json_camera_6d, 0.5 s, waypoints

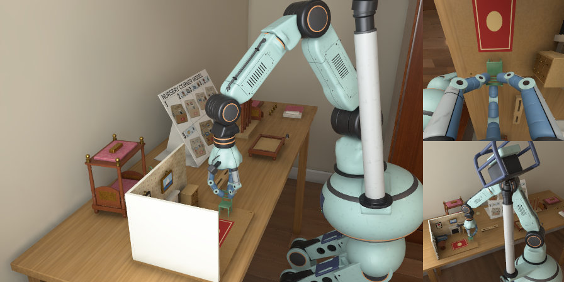R 45 147 1128, 6 92 38, -59 -28 76, 15, tips 0 -15 147, 13 8 146, -14 8 147. Base. Camera 666, -2 -92 -40
{"arm": {"position": [0.045, 0.147, 1.128], "rotation": [-0.806, 0.272, -0.526, -0.589, -0.278, 0.759], "gripper": 0.015, "thumb": [0.000, -0.015, 0.147], "index": [0.013, 0.008, 0.146], "middle": [-0.014, 0.008, 0.147]}, "base": [0.000, 0.000, 0.000]}

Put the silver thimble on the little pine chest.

{"arm": {"position": [0.051, 0.117, 1.135], "rotation": [-0.806, 0.272, -0.526, -0.589, -0.278, 0.759], "gripper": 0.022, "thumb": [0.000, -0.019, 0.147], "index": [0.016, 0.010, 0.146], "middle": [-0.017, 0.010, 0.147]}, "base": [0.000, 0.000, 0.000]}
